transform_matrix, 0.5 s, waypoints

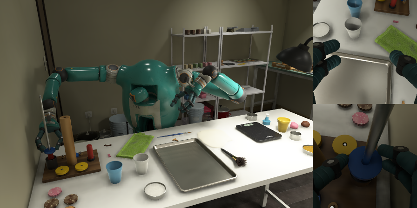R 641 -304 117, 68 42 -60, 62 -76 17, 41, tips 0 -30 146, 12 24 146, -12 31 147. L 402 250 266, 51 -60 -61, -76 -64 -1, 65, tips 0 42 145, 12 -40 146, -12 -40 146. Base. Camera 1456 418 652, -91 -23 -33, -24 97 -3
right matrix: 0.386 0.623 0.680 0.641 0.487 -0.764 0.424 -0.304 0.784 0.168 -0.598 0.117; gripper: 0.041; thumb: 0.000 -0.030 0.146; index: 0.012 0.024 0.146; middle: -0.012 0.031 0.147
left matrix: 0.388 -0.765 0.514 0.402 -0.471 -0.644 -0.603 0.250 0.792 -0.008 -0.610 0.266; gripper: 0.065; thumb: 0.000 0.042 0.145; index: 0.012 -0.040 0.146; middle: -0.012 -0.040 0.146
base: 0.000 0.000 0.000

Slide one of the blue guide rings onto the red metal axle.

right matrix: 0.385 0.623 0.681 0.641 0.487 -0.764 0.423 -0.304 0.784 0.169 -0.598 0.113; gripper: 0.050; thumb: 0.000 -0.036 0.146; index: 0.012 0.030 0.146; middle: -0.012 0.035 0.147
left matrix: 0.387 -0.765 0.515 0.401 -0.471 -0.644 -0.603 0.250 0.793 -0.009 -0.610 0.266; gripper: 0.066; index: 0.012 -0.041 0.147; middle: -0.012 -0.041 0.147
